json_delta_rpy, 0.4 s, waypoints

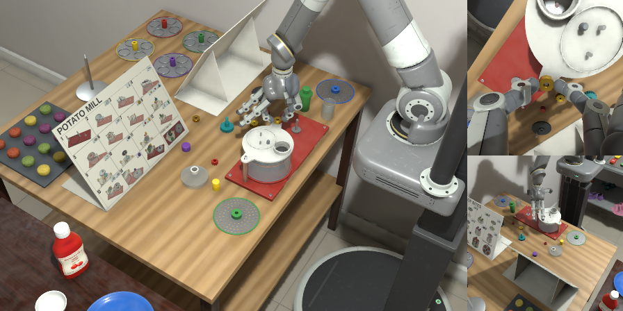R 476 -27 142, 0 0 -100, 76 65 0, 22, tips 0 -21 176, 30 124 158, 0 24 179, -30 120 161. Camera -149 1188 1373, 38 -58 -72, -84 -55 0

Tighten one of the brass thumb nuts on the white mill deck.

{"arm": {"position": {"x": 1.3, "y": 1.5, "z": -0.3}, "rotation": {"roll": 0.0, "pitch": 0.1, "yaw": -48.8}, "grip": 0.03, "thumb": {"thumb_x": 0.0, "thumb_y": 10.2, "thumb_z": -3.8}, "index": {"index_x": 0.0, "index_y": 2.7, "index_z": -2.7}, "middle": {"middle_x": 0.0, "middle_y": -7.3, "middle_z": -1.5}, "ring": {"ring_x": 0.0, "ring_y": 4.2, "ring_z": -4.0}}}
